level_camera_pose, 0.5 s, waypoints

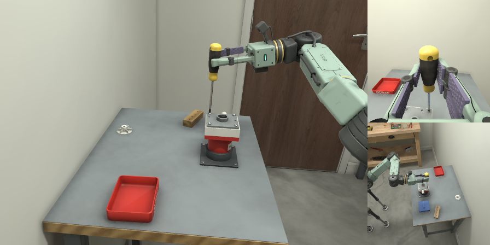R 100 192 808, -98 18 -3, -2 1 100, 32. Base. Camera 473, 2 43 90, 100 -4 0
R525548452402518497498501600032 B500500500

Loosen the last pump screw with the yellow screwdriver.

R524549453413520456455501589000
